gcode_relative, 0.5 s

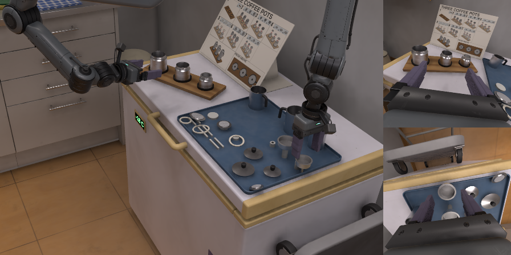R -33 -570 95, 0 0 -100, -69 72 0, 65. L 264 21 120, 84 -49 -23, -51 -86 0, 94. Base. Camera -1231 -519 951, 80 20 -57, 26 -97 3

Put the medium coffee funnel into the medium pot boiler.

T1 G91 G1 X0.1 Y-1.2 Z-25.3 A-0.2 B-0.4 C0.0 S65.3
